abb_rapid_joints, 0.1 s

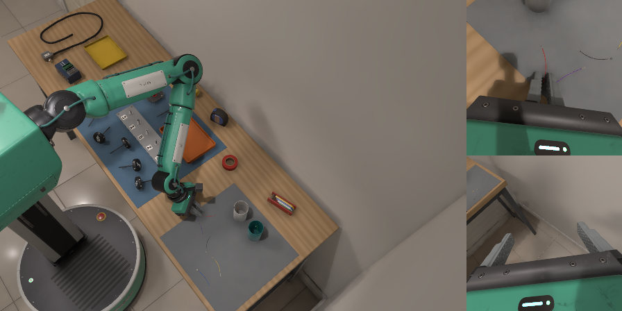R joints 0 39 10 125 -113 73 -17, 527 -314 206, 60 53 -60, 63 -78 -5, 110. L joints 53 76 -98 127 16 -65 -76, 435 401 19, 49 21 -84, 43 -90 2, 10. Torso joints 713. Camera 840 29 1389, -30 40 -87, 76 65 4
T_ROB_R: MoveAbsJ [0.2,38.9,10.3,125.2,-112.8,72.9,-17.4], vmax, fine, tool0;
T_ROB_R: g_MoveTo 110.0;
T_ROB_L: MoveAbsJ [52.7,75.5,-98.0,127.0,16.4,-64.6,-75.8], vmax, fine, tool0;
T_ROB_L: g_MoveTo 10.2;
Set_torso [713.4];

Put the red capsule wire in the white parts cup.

T_ROB_R: MoveAbsJ [0.2,38.9,10.2,125.1,-112.9,72.9,-17.4], vmax, fine, tool0;
T_ROB_L: MoveAbsJ [52.4,75.4,-98.1,126.7,16.0,-64.1,-75.7], vmax, fine, tool0;
